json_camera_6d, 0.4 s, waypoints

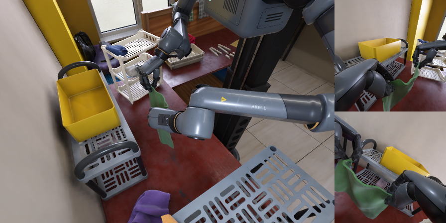R -74 -102 722, -3 80 59, -87 27 -41, 0, tips 16 36 125, 24 50 125, 6 50 126, -13 48 121. L -20 15 602, 3 6 100, 99 11 -3, 1, tips 16 -41 122, 25 -58 125, 6 -59 124, -13 -53 121. Base. Camera 743, -3 -66 -75
{"right": {"position": [-0.074, -0.102, 0.722], "rotation": [0.487, 0.530, -0.695, -0.873, 0.267, -0.408], "gripper": 0.000, "thumb": [0.016, 0.036, 0.125], "index": [0.024, 0.050, 0.125], "middle": [0.006, 0.050, 0.126], "ring": [-0.013, 0.048, 0.121]}, "left": {"position": [-0.020, 0.015, 0.602], "rotation": [0.110, -0.993, 0.052, 0.994, 0.108, -0.035], "gripper": 0.001, "thumb": [0.016, -0.041, 0.122], "index": [0.025, -0.058, 0.125], "middle": [0.006, -0.059, 0.124], "ring": [-0.013, -0.053, 0.121]}, "base": [0.000, 0.000, 0.000]}

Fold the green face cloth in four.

{"right": {"position": [-0.075, -0.110, 0.720], "rotation": [0.501, 0.583, -0.639, -0.862, 0.271, -0.429], "gripper": 0.000, "thumb": [0.018, 0.054, 0.119], "index": [0.023, 0.040, 0.121], "middle": [0.006, 0.043, 0.123], "ring": [-0.013, 0.048, 0.121]}, "left": {"position": [-0.019, 0.013, 0.610], "rotation": [0.069, -0.996, 0.054, 0.998, 0.070, 0.009], "gripper": 0.000, "thumb": [0.019, -0.052, 0.118], "index": [0.024, -0.050, 0.122], "middle": [0.006, -0.054, 0.122], "ring": [-0.013, -0.054, 0.121]}, "base": [0.000, 0.000, 0.000]}
